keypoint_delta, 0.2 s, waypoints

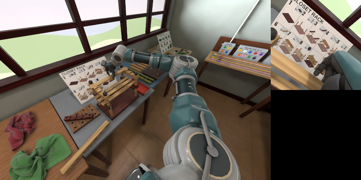R -180 397 558, -5 100 3, -75 -6 66, 22, tips 15 21 125, 15 73 125, 7 43 74, -10 40 66, -22 39 60. Base. Camera 671, 0 70 71, 100 0 0

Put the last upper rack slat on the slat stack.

R500506499497500505503500499t500500500i500500500m500500500r500500499l500500500 B500500500
